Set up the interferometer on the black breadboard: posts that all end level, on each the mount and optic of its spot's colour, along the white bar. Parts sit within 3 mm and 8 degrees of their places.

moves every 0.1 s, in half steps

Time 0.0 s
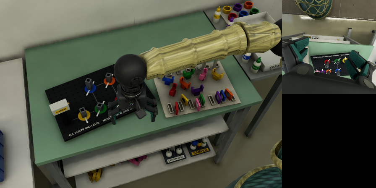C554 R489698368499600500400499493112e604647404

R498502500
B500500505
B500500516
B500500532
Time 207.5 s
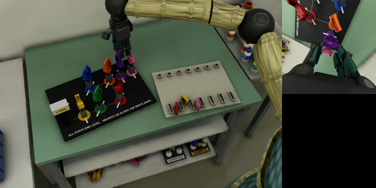C554 R476716461500600501454499589040e593662433

R502514502
R502514502
R502512502
R502512502
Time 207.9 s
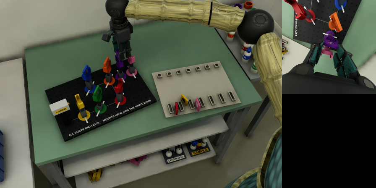C554 R476718461500600501454499589040e593663433

R502512500
R502514500
R502514502
R502514502
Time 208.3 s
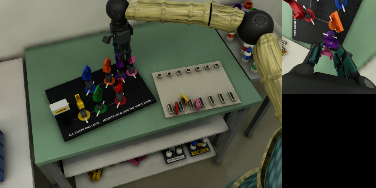C554 R476721461500600501454499589040e593664434

R502512500
R502512500
R502510502
hold
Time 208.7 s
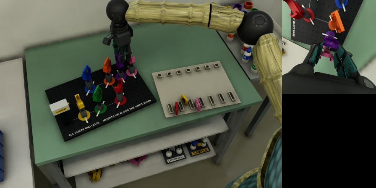C554 R476723461500600501454499589040e594665434

hold
R502506500500500500510
hold
hold
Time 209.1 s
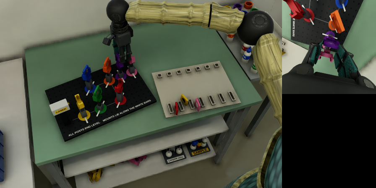C554 R476723461500600501454499589051e594665434

hold
hold
hold
R502492502
R502480502
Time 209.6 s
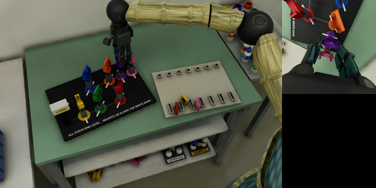C554 R476723461500600501454499589050e594665434

R502466500
R504462498
R517474492
R534490483500502500504
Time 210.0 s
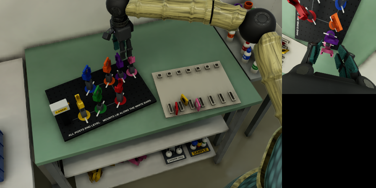C554 R477715460500600501454499589050e595661433

R559500472500506500500
R579502460500508500500e585490511
R591500453500508500500
R598502450498508500500
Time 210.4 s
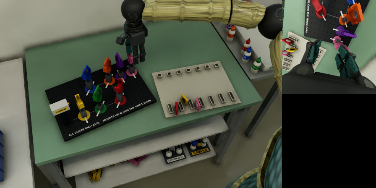C554 R493715453500600502458498591054e612659435

R600502448498508500500
R600504448498508500500
R598512450498508498500
R598522450498510498500
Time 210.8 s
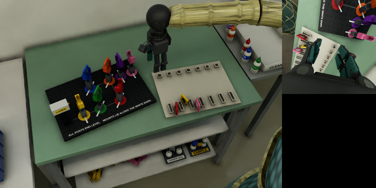C554 R514716441500600502464498593054e635657434

R592536451498510498500
R587548455498508500500
R587558457498506500500e585530495
R585562457498506498500e581534494
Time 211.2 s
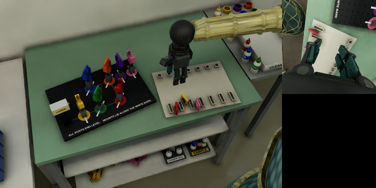C554 R534725431500600502470498595054e654660433

R583564458498508498500
R581564456498508498500
R579558458498506500500
R572552461498506500500
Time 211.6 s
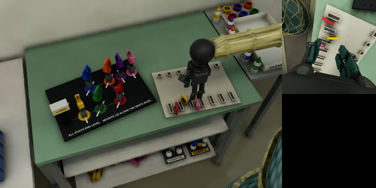C554 R551737422500600502475498597054e671667430

R555540472498506500500
R534526483
R513514493
R502506498
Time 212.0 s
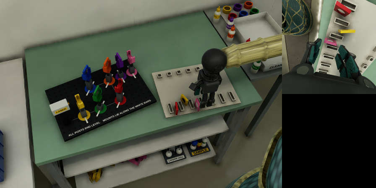C554 R560743418500600502477498597054e679671428

hold
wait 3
R498504502
R496504502
hold
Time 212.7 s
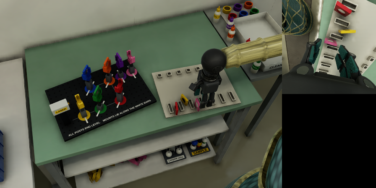C554 R560743418500600501477499597054e679671428

hold
hold
R500510502
R500518502500498500500
R500522502
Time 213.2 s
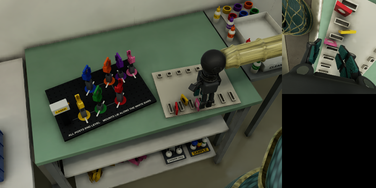C554 R560745418500600501477499597054e678671428

R500524502500498500500
R500522502
R500518502e502514504
R498514500e504512504
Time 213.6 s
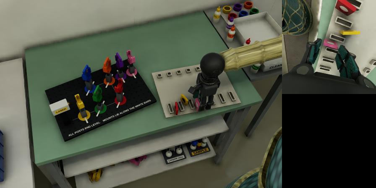C554 R560749418500600502476498597054e678673429

R500510500e504502500
R500506502e502500500
Re502500500
hold
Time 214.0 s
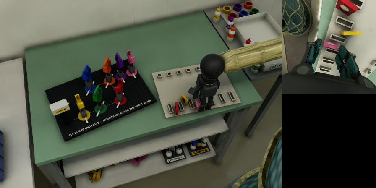C554 R560750418500600502476498597054e678674430

R500502502500500500482
hold
hold
R498504500
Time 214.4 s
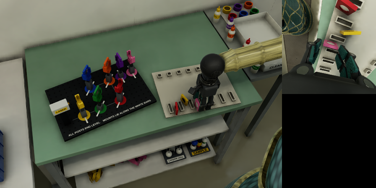C554 R560749418500600502476498597054e678674429

hold
hold
R500504502
hold
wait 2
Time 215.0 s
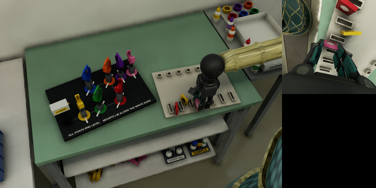C554 R560750418500600502476499597040e678674430

R500492502
R498480504
R489460509
R476444516500498500500
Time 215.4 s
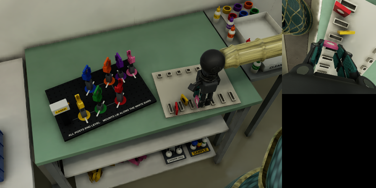C554 R558743419500600502476498597040e678672429

R457434530500496500500
R439436544500494500500
R426438553500494500500e432470515
R424442554500494500500
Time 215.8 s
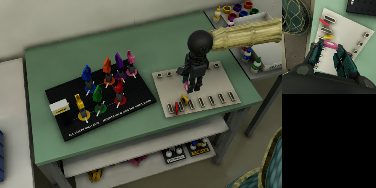C554 R545728428500600501472499596040e667664431

R424444556500492500500
R424444556500492500500
R422446556500494500500
R418454558502494500500
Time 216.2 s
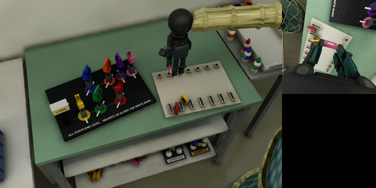C554 R528716440500600500467500594040e650658433

R415470561502492500500
R413486563502490500500
R411500565502492502500e408510512
R409504567502492502500
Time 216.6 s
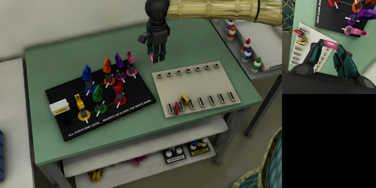C554 R511712451500600500461500592040e630657435

R411506567502492500500
R413504563502492500500
R424508554502494500500
R441510544502494500500
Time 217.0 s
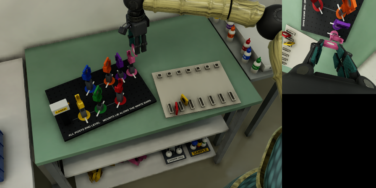C554 R492712464501600499456501590040e609660435

R467516527
R488518515
R499514506502500502500
hold
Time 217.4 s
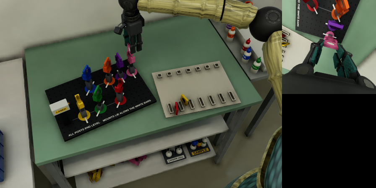C554 R487715467500600500455500589040e603662435

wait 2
R502504502
hold
R504504502
hold
